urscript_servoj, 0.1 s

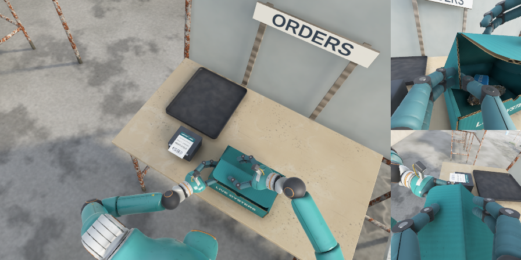R joints 67 43 -45 101 96 -56 50, 471 47 1021, 5 82 -57, 99 5 16, 62, tips 0 -40 146, 12 39 146, -12 39 146. L joints 12 38 -35 130 -29 -42 149, 471 127 937, 95 -30 -11, -30 -95 0, 0, tips 0 9 145, 12 -8 146, -12 -7 147. Torso joints 478. Base. Camera 8 -4 2031, 44 24 -86, 55 -84 5
servoj([1.1630, 0.7560, -0.7769, 1.7674, 1.6812, -0.9826, 0.8763]) # right
rq_move(129) # right
set_thumb([0.000, -0.040, 0.146]) # right
set_index([0.012, 0.039, 0.146]) # right
set_middle([-0.012, 0.039, 0.146]) # right
servoj([0.2153, 0.6576, -0.6071, 2.2622, -0.5070, -0.7273, 2.5941]) # left
rq_move(255) # left
set_thumb([0.000, 0.009, 0.145]) # left
set_index([0.012, -0.008, 0.146]) # left
set_middle([-0.012, -0.007, 0.147]) # left
set_torso([0.478])
set_base([0.000, 0.000, 0.0000])

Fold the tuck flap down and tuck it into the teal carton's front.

servoj([1.1312, 0.7633, -0.7946, 1.8106, 1.5892, -0.9248, 0.8486]) # right
rq_move(127) # right
set_thumb([0.000, -0.041, 0.146]) # right
set_index([0.012, 0.040, 0.146]) # right
servoj([0.2195, 0.6608, -0.6079, 2.2664, -0.5000, -0.7297, 2.5920]) # left
set_thumb([0.000, -0.009, 0.135]) # left
set_index([0.012, 0.003, 0.142]) # left
set_middle([-0.012, 0.006, 0.141]) # left
